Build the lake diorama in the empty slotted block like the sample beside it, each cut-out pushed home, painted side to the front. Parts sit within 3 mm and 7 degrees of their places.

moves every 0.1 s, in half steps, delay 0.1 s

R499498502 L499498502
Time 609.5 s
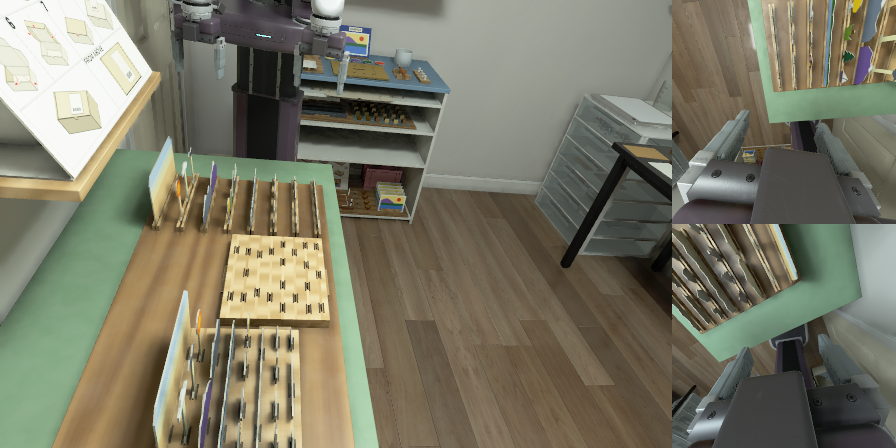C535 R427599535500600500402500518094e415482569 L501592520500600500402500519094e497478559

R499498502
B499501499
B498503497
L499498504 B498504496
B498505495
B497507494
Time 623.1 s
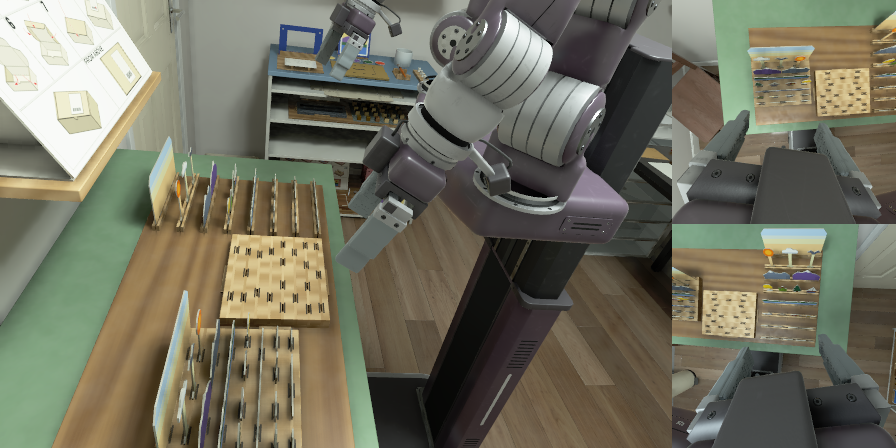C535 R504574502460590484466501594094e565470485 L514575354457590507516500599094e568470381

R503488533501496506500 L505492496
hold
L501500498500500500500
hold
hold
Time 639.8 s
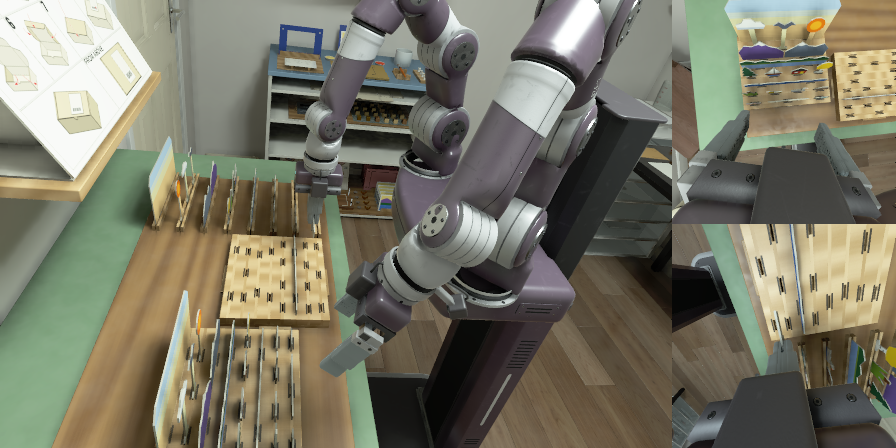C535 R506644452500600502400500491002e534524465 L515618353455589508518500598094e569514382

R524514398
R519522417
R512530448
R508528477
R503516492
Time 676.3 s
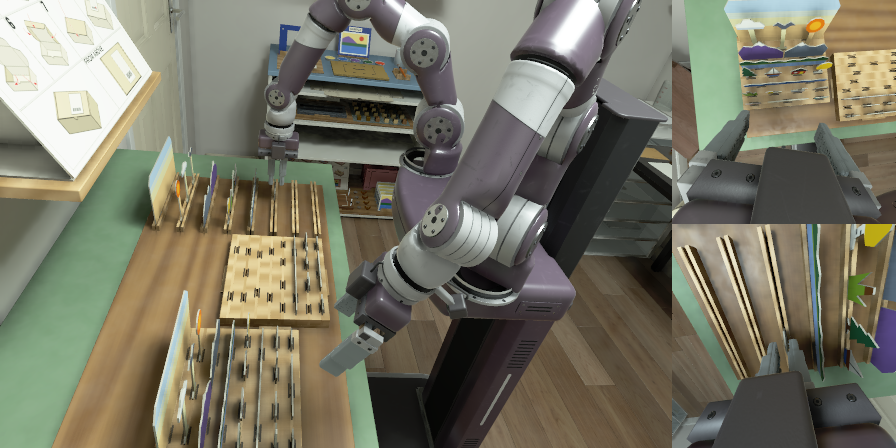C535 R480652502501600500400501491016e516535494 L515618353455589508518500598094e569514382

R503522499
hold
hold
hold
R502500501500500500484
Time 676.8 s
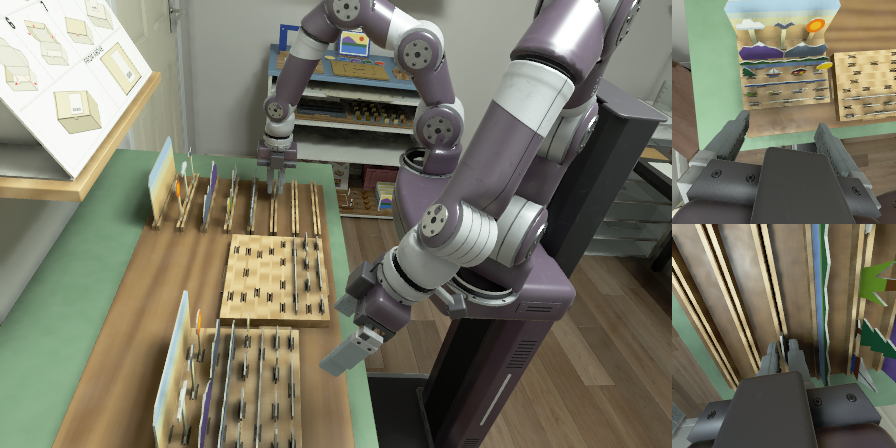C535 R480658502500600500400500491016e512539495 L515618353455589508518500598094e569514382

hold
hold
hold
R502486501
R502462501
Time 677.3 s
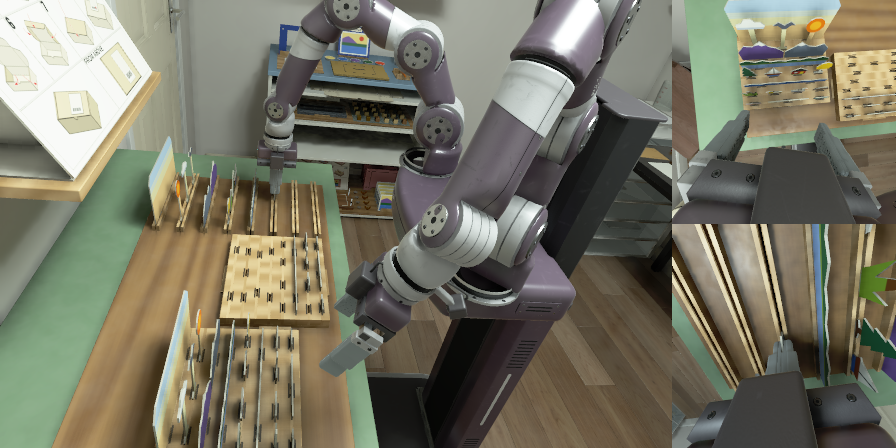C535 R480657503500600500400500491002e513539495 L514618353455589508518500598094e569514382

R505446482
R510442449
R515452419
R520466401
R520478393
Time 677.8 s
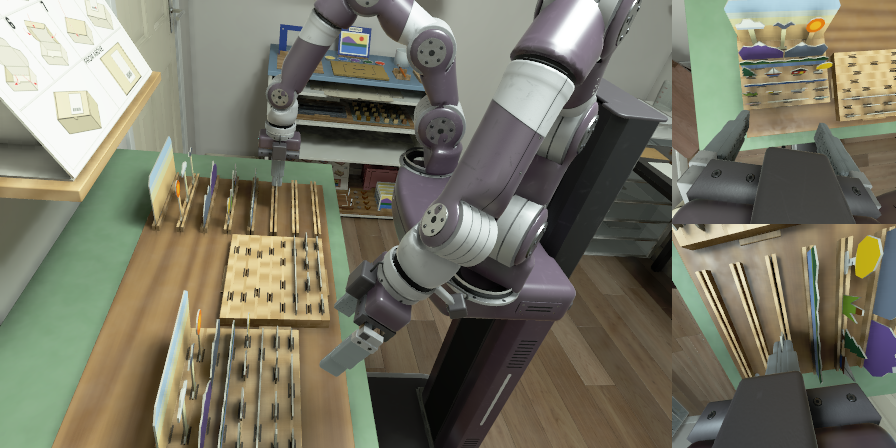C535 R482646491500600501400500491002e519531489 L515618353455589508518500598094e569514382

R519486391
R520490389
R523494388
R522496390
R520500389
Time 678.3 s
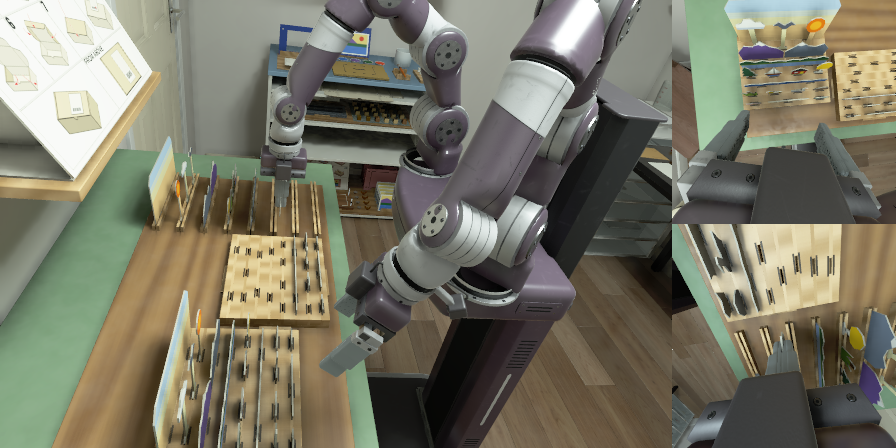C535 R487643463500600502400500491002e524528473 L515618353455589508518500598094e569514382

R519506391
R520510393
R516518413
R513530444
R508532474
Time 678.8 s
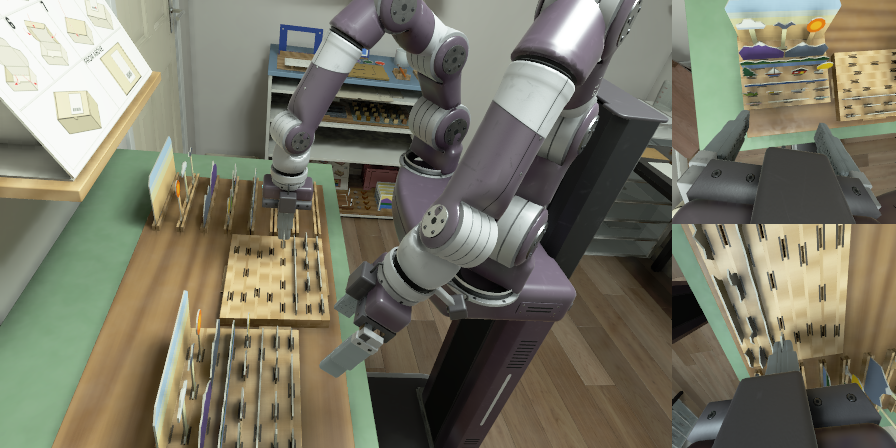C535 R492647437500600502400500491002e525532457 L515618353455589508518500598094e569514382

hold
R500504500
R502498501
hold
R502504501
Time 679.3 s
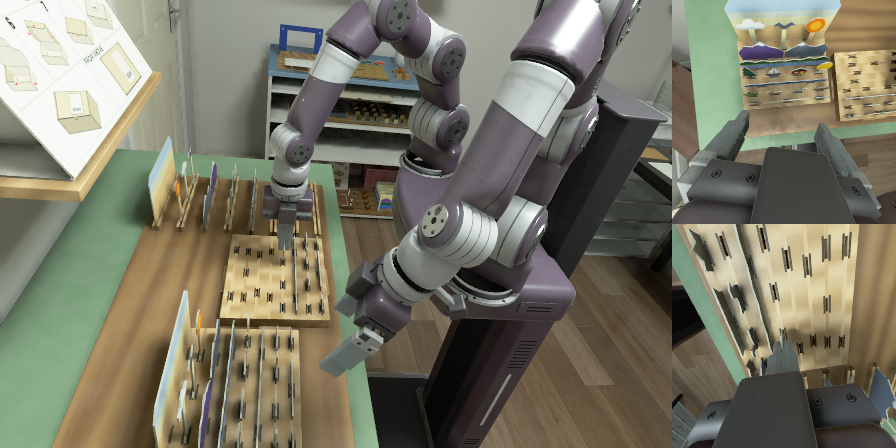C535 R492649435500600501400500491002e524533456 L515618353455589508518500598094e569514382

R502512501
R500518500
R500518500
R502516501
R502516501
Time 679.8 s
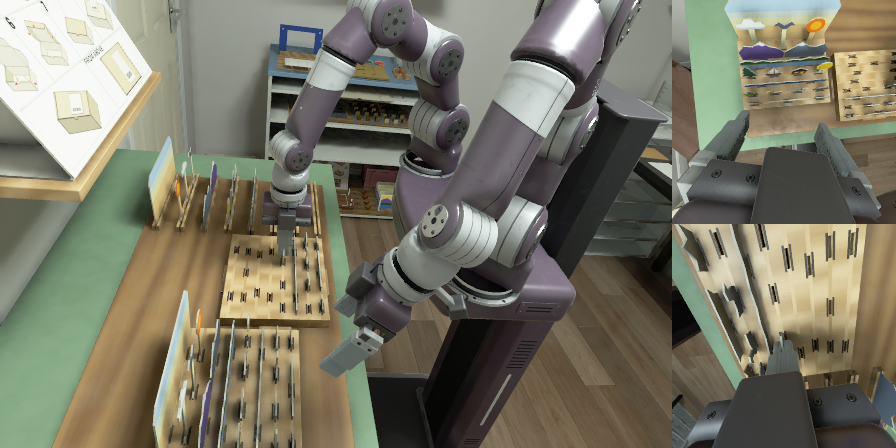C535 R492653435500600501400501491002e522536455 L515618353455589508518500598094e569514382

R502520501
R502522501
R502516501
R502504501
R502502501
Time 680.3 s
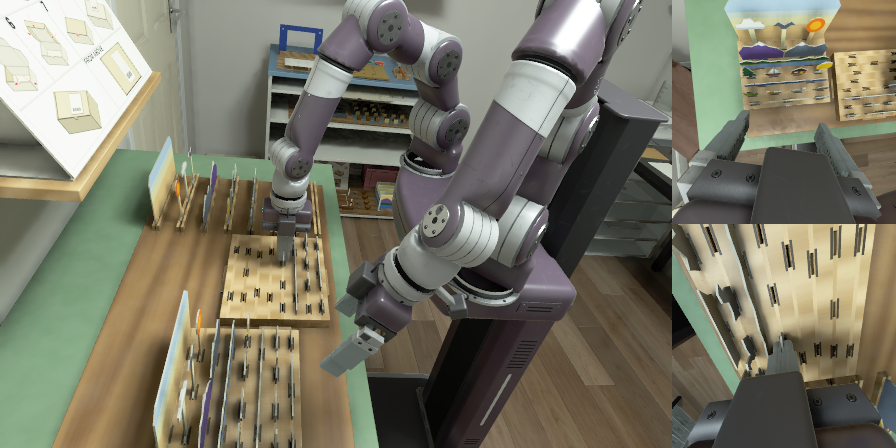C535 R492656435500600501400500491002e521538453 L515618353455589508518500598094e569514382

hold
hold
hold
R502502501500500500514
hold
hold
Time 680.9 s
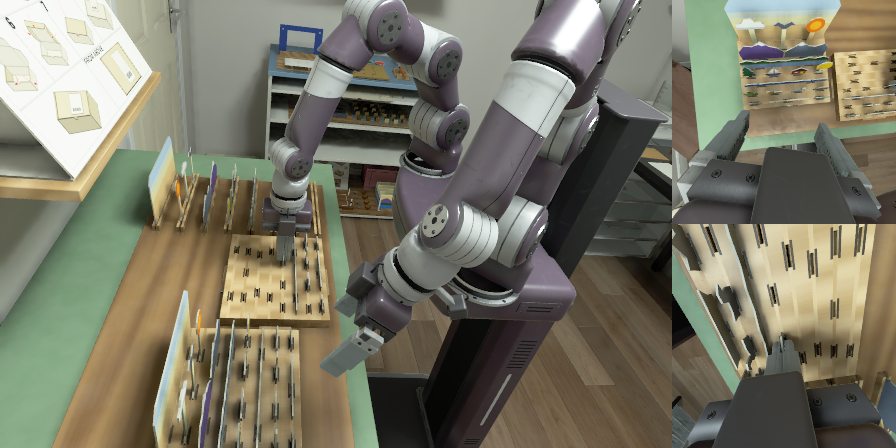C535 R492656435500600501400500491016e521538453 L515618353455589508518500598094e569514382

hold
R502486501
R502466501
R497446512
R490438529
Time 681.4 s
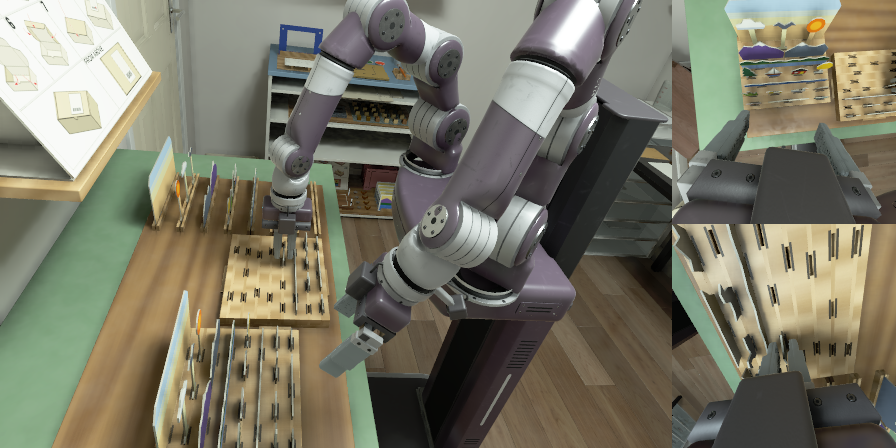C535 R492653435500600501400500491016e522536454 L514618353455589508518500598094e569514382

R479446553
R470466578
R462484595
R459494600500500500500
R459498600
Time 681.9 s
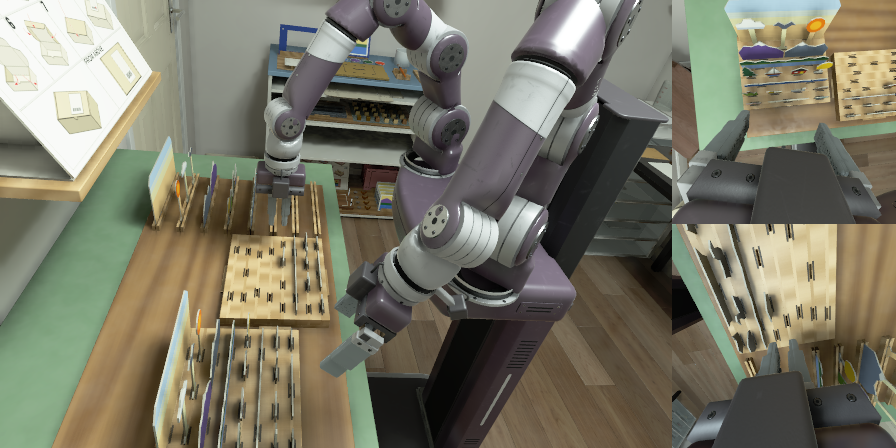C535 R486643450500600500400500491016e524529466 L515618353455589508518500598094e569514382

R461500599
R461502599
R461506599
R461512599
R461516599
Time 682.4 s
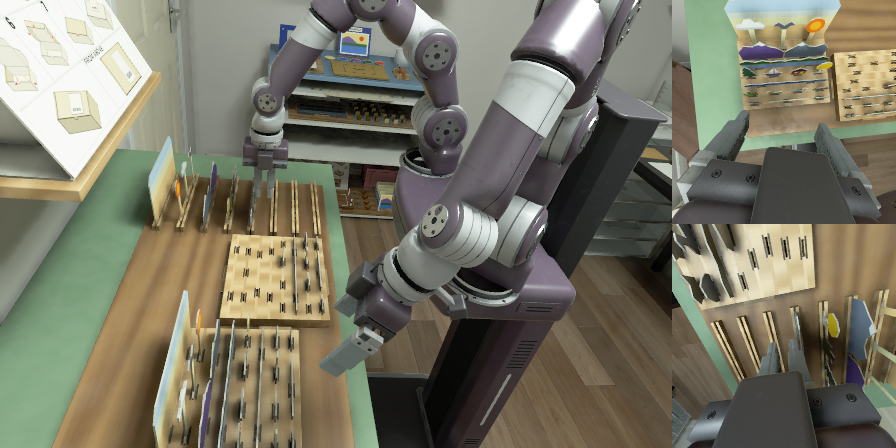C535 R475643475501600500400501491016e518531479 L515618353455589508518500598094e569514382

R466532585
R478556560
R488566533
R496562514
R501544503
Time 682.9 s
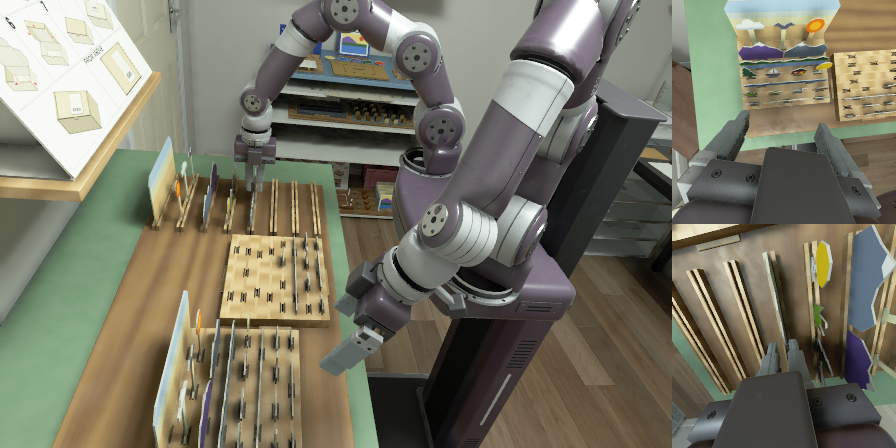C535 R468653493501600500400501491016e509540489 L514618353455589508518500598094e569514382

hold
hold
hold
R502500501502500501484
hold
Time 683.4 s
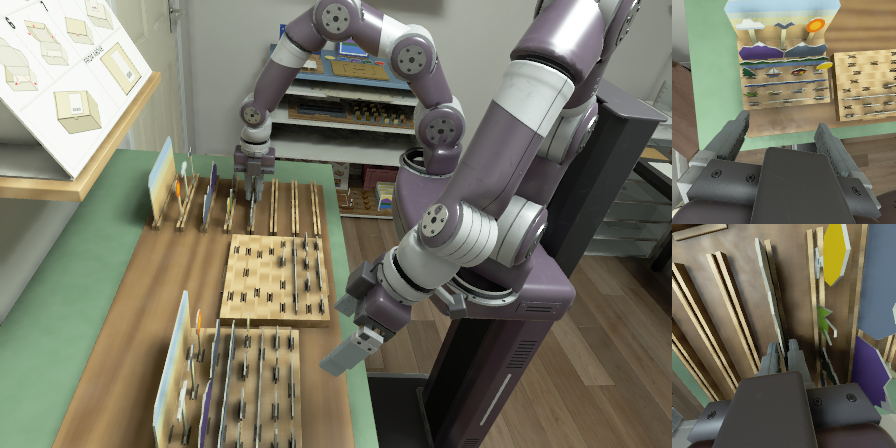C535 R467659493500600500400501491016e507544489 L515618353455589508518500598094e569514382

R503500499500500500500
hold
R501486498
R501462498
R506444480
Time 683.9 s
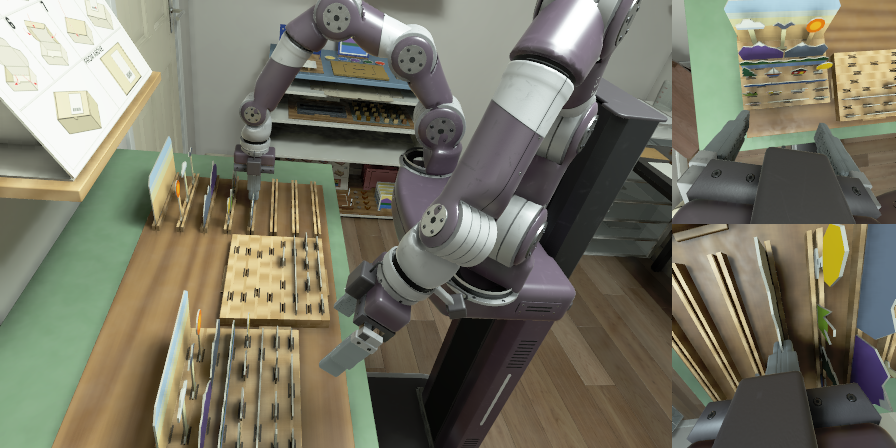C535 R467658493500600501400501491002e507544489 L514618353455589508518500598094e569514382

R516442446
R526454417
R530468400
R531480394
R532486389
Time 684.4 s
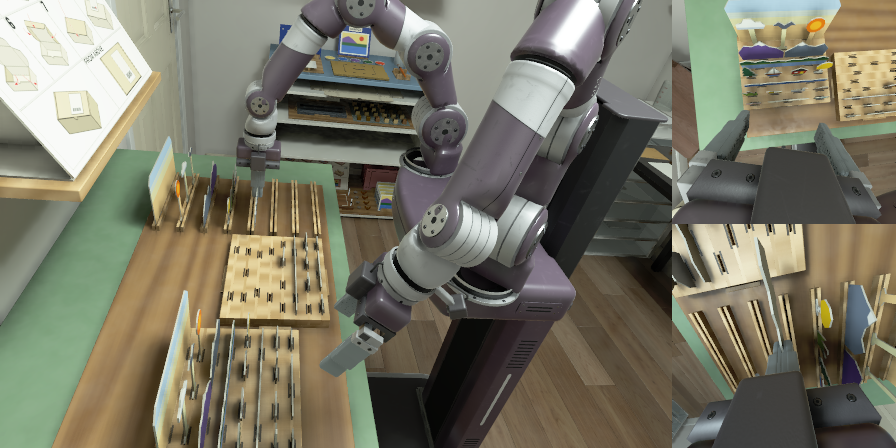C535 R472646476500600502400500491002e515534480 L515618353455589508518500598094e569514382

R532488389
R532492392
R532496392
R532498389
R531502391
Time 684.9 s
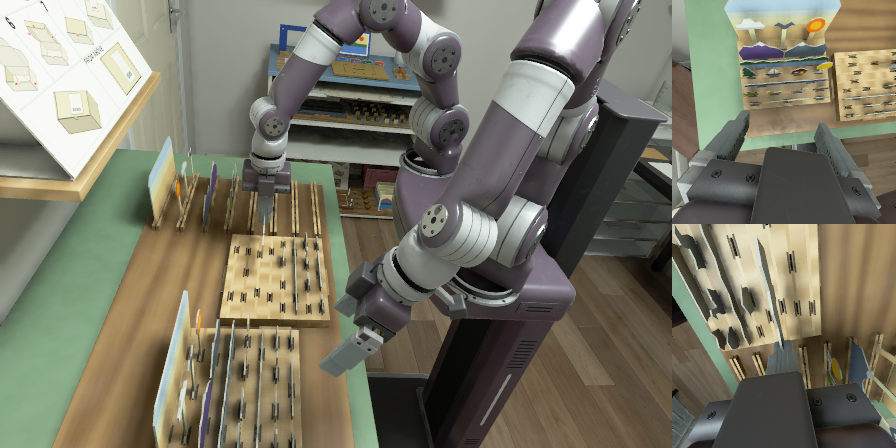C535 R480644448500600502400500491002e520532465 L515618353455589508518500598094e569514382

R531508394
R527520415
R517530444
R509530472
R504518491
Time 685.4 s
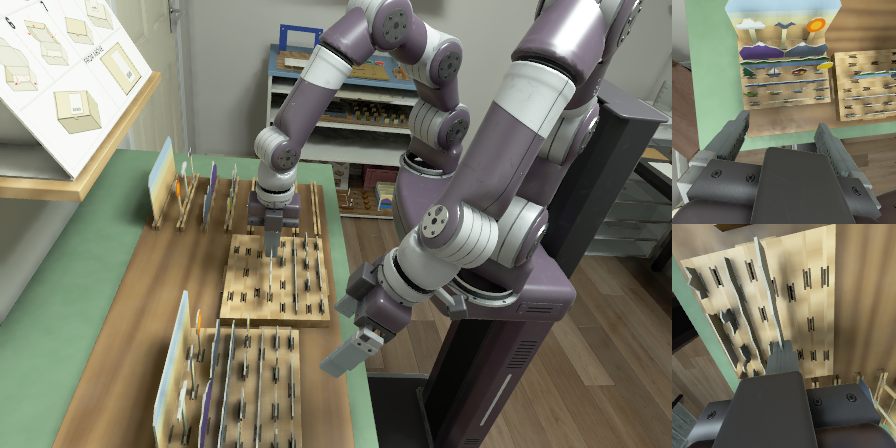C535 R486649427500600502400500491002e522536452 L515618353455589508518500598094e569514382

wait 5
R501498503
hold
hold
hold
R502506501
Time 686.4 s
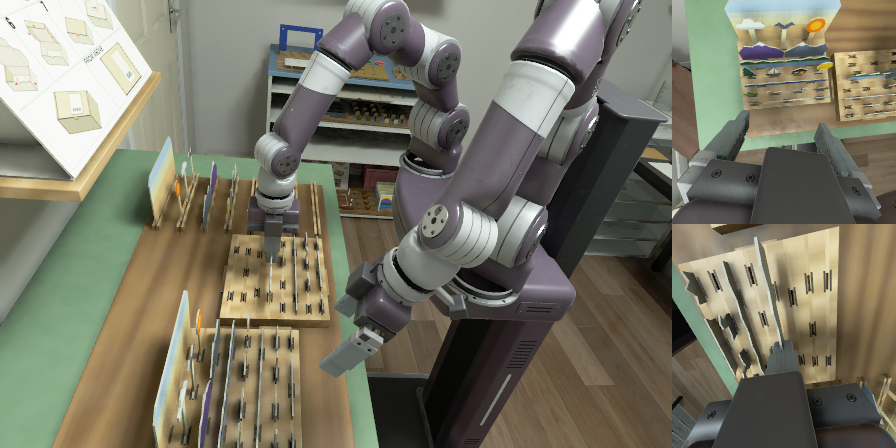C535 R486650426500600501400500491002e521538451 L515618353455589508518500598094e569514382

R502514501
R502518501
R502516501
R503516502
R503520502
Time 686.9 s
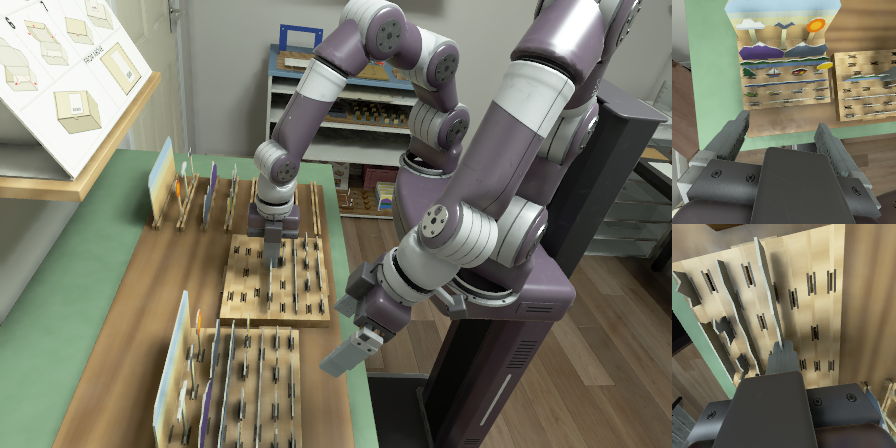C535 R486654426500600501400500491002e520540450 L515618353455589508518500598094e569514382

R502528501
R502524501
R502510501
R502504501
R502502501
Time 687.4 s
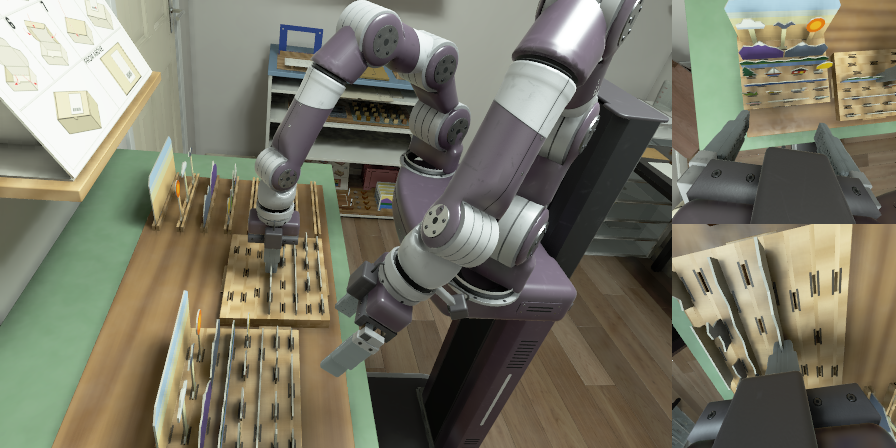C535 R486657426500600501400500491002e519542449 L515618353455589508518500598094e569514382

hold
hold
R502502501498500499514
hold
hold
hold
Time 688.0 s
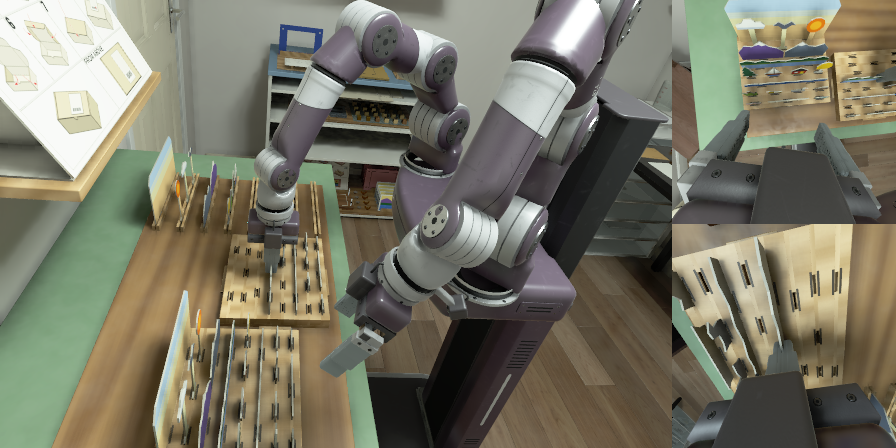C535 R486657426500600501400501491002e519542449 L515618353455589508518500598094e569514382

hold
R501500503499500502500
R501494503
R502472501
R501448503
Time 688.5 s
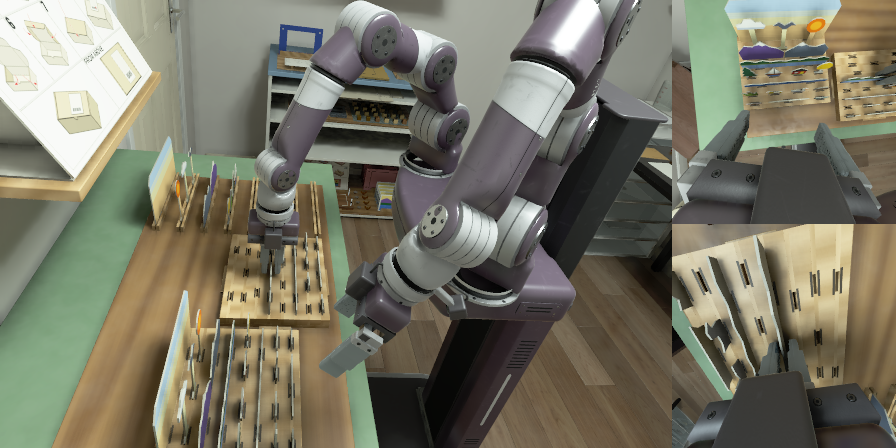C535 R486657426500600501400500491016e519542449 L515618353455589508518500598094e569514382

R496428514
R486422529
R472440558
R457466584
R447486599
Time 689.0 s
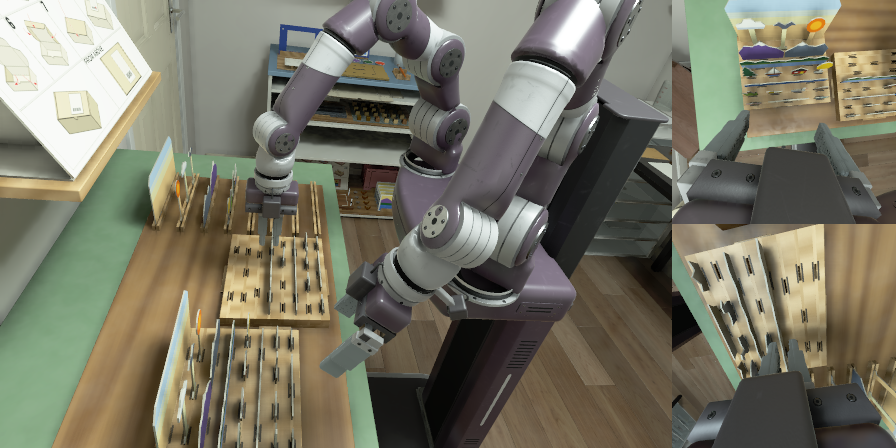C535 R483642432500600500400500491016e523533456 L515618353455589508518500598094e569514382

R447494604
R447496604
R447498604
R449502603
R448506602
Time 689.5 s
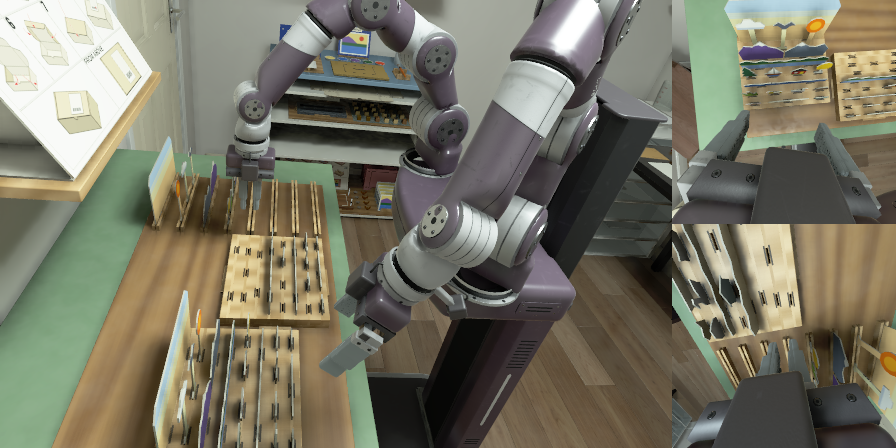C535 R469639457500600500400500491016e517533470 L515618353455589508518500598094e569514382

R448510602
R450520599
R461544577
R474566550
R489570524
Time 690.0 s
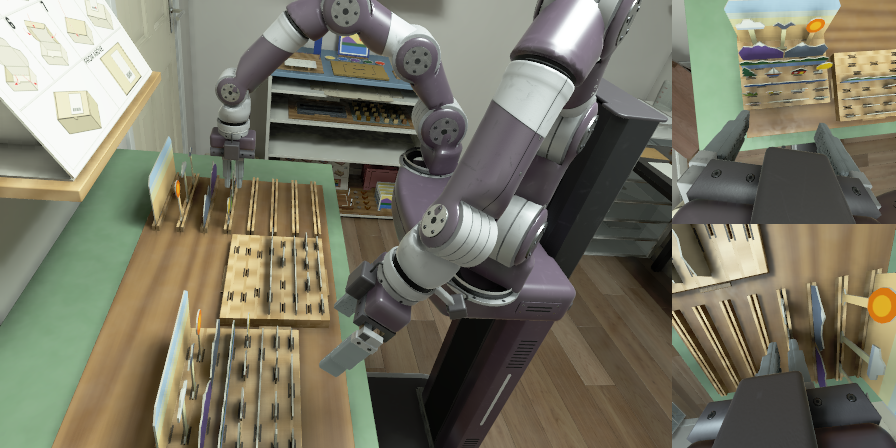C535 R457644481501600500400501491016e508540482 L515618353455589508518500598094e569514382

R499560509
R503536502
R502512501
hold
hold
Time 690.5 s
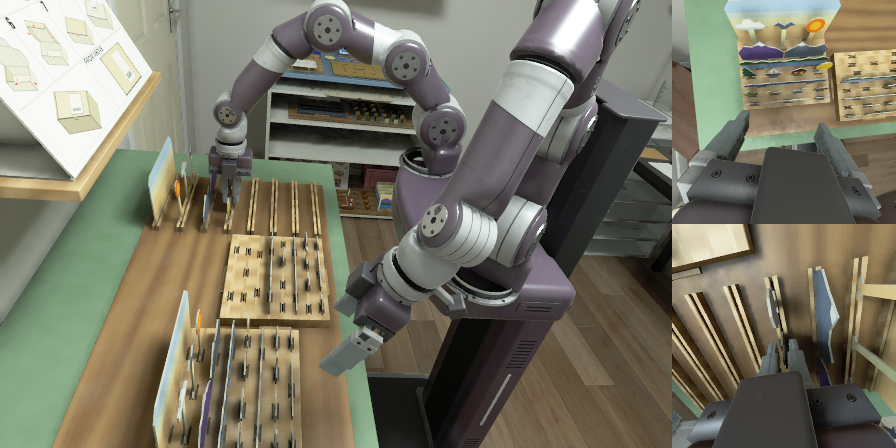C535 R455657484500600501400500491016e503548484 L515618353455589508518500598094e569514382

R502498501500500500484
hold
hold
hold
R503494499
R503474499
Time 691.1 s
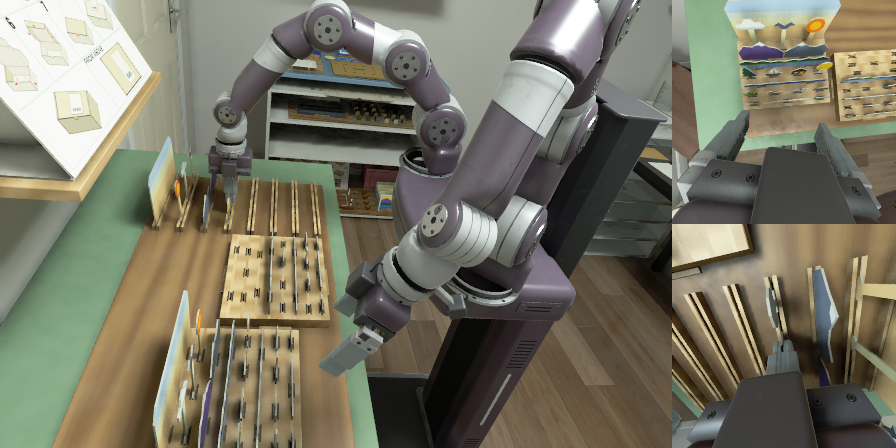C535 R455657484500600501400500491002e503548484 L515618353455589508518500598094e569514382

R502450497
R510430485
R522424469
R540438443
R554460421
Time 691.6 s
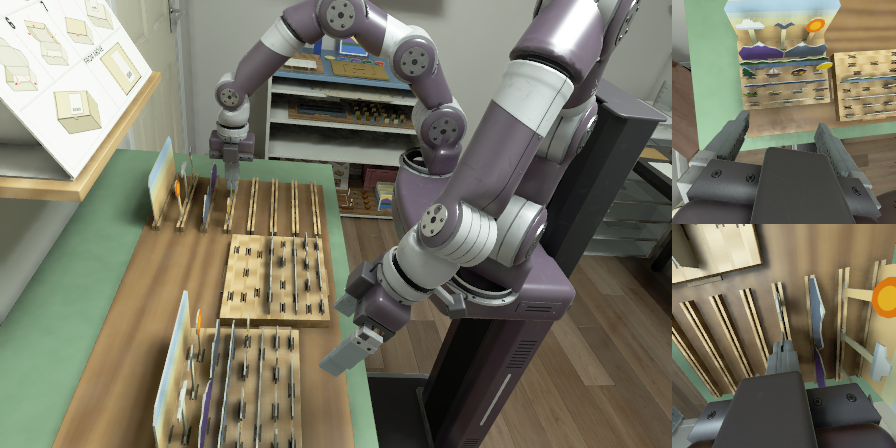C535 R457644481500600501400500491002e509540482 L514618353455589508518500598094e569514382

R562476409
R561484406
R562488405
R564492406
R564494406
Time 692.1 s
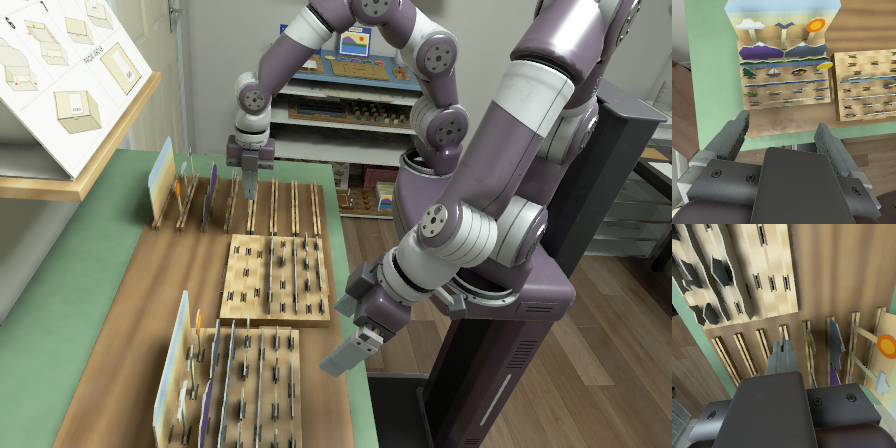C535 R471637459500600501400500491002e520531471 L514618353455589508518500598094e569514382

R564494406
R564498406
R564500406
R562504405
R562506405
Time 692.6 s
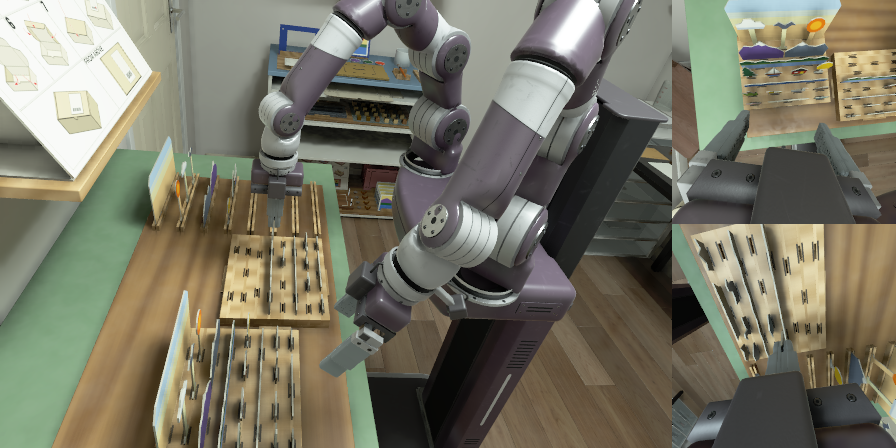C535 R487636435499600502400500491002e528528459 L515618353455589508518500598094e569514382

R564510406
R563512407
R561522411
R554532421
R536542449
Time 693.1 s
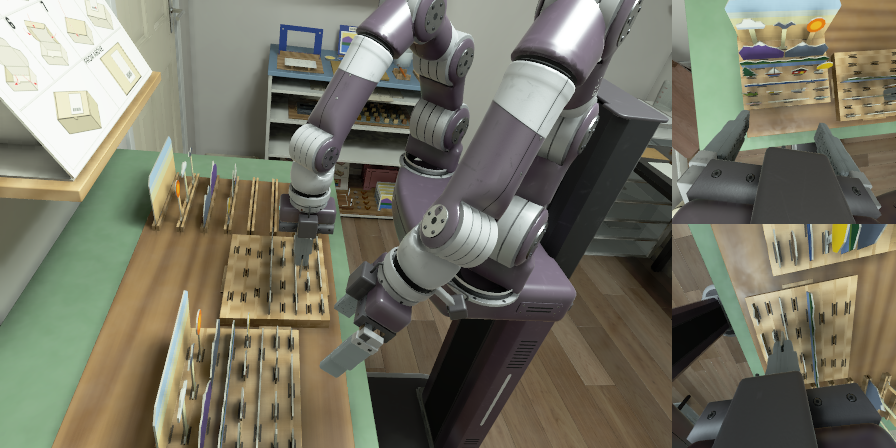C535 R503639410499600502400500491002e535531446 L515618353455589508518500598094e569514382

R516546479
R504532498
R502512501
hold
R502500501
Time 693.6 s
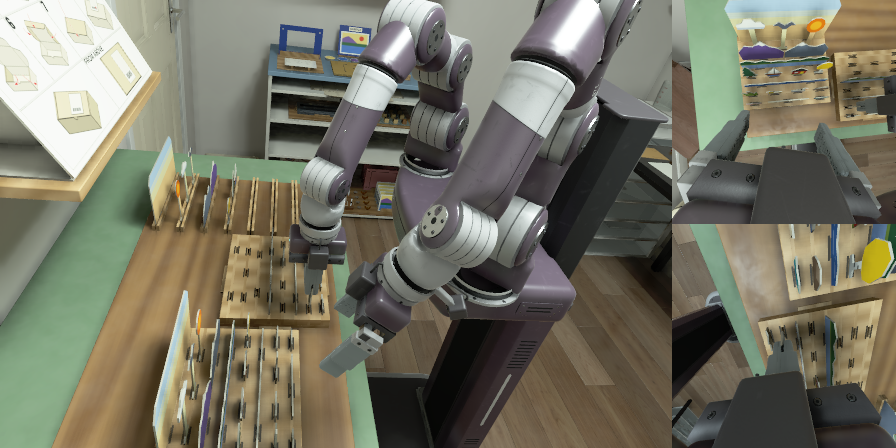C535 R507648404500600501400500491002e534537439 L515618353455589508518500598094e569514382

hold
R502508501
R502516501
R502520501
R502518501
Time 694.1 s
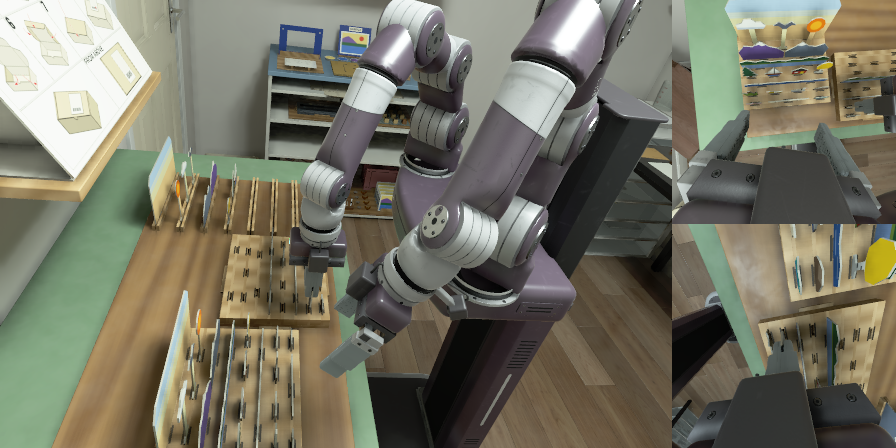C535 R507649403500600501400500491002e534538438 L515618353455589508518500598094e569514382

R502516501
R501518503
R501522503
R502520501
R502510501
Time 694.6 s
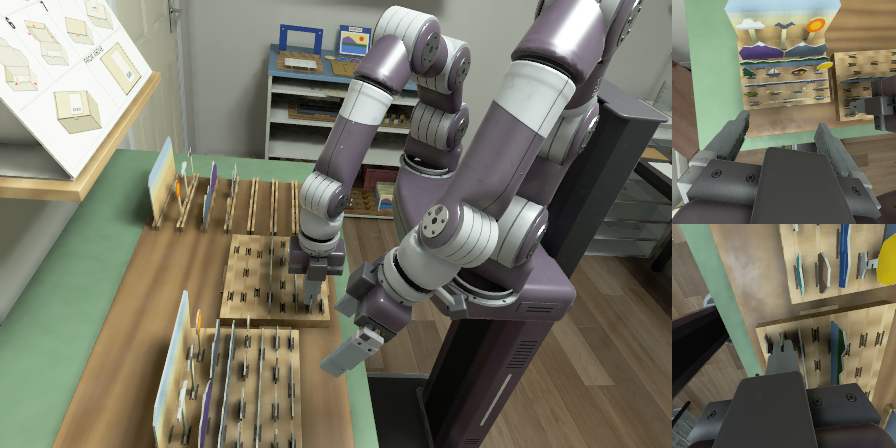C535 R507654403500600501400500491002e532541436 L515618353455589508518500598094e569514382

R502506501
R502504501
hold
hold
R502504501500500500514
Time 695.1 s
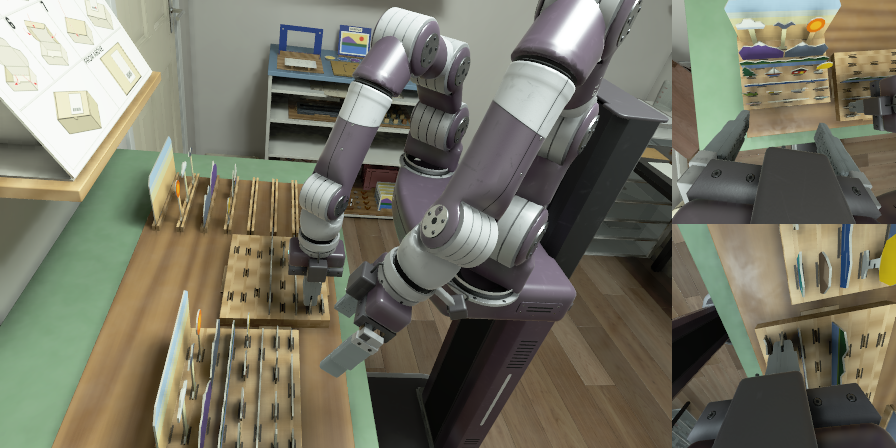C535 R507654403500600501400500491002e532541436 L515618353455589508518500598094e569514382

hold
hold
hold
R501494503
R501474503
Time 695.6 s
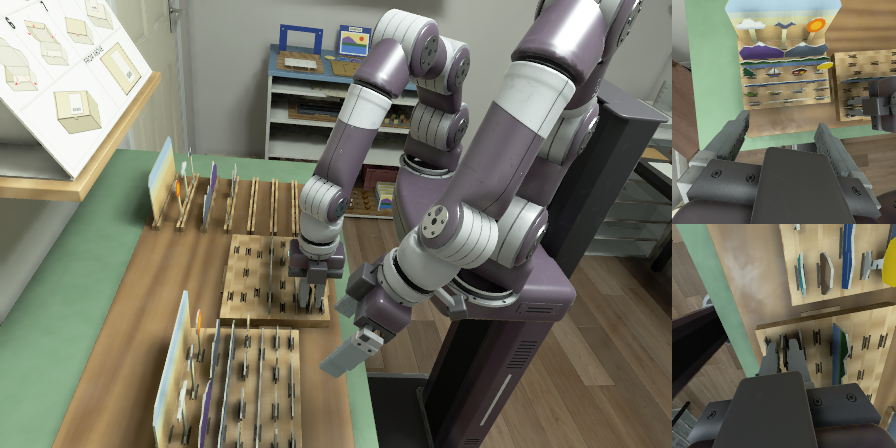C535 R508655403500600501400500491016e532541436 L515618353455589508518500598094e569514382

R499450504
R491432521
R483430541
R470446568
R458466590
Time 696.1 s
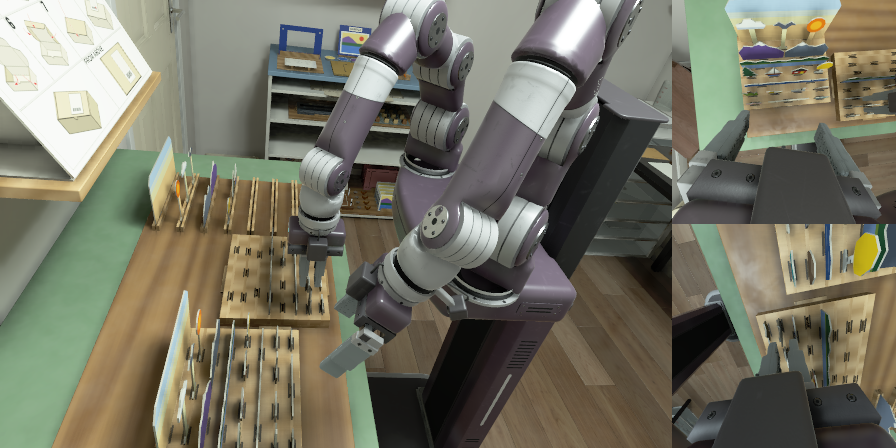C535 R506643407500600500400500491016e535533443 L515618353455589508518500598094e569514382

R450482601
R451488604
R452490602
R451492604
R451494604
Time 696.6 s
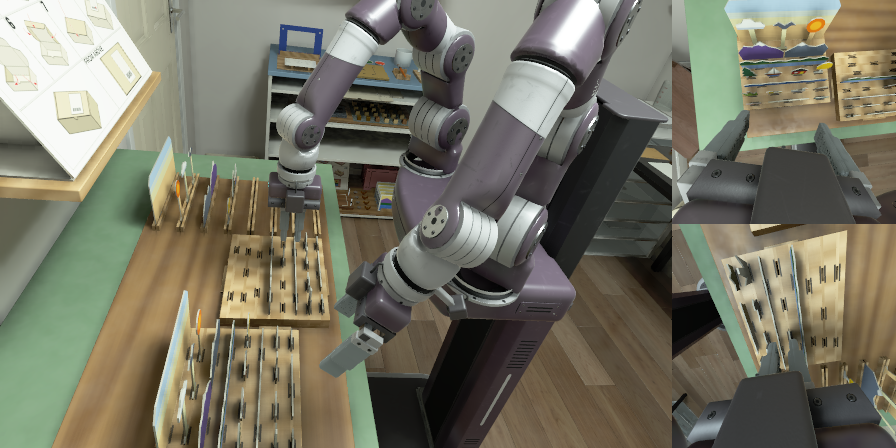C535 R493637431500600500400500491016e531528458 L515618353455589508518500598094e569514382

R451496604
R451496604
R451498604
R451500604
R451500604
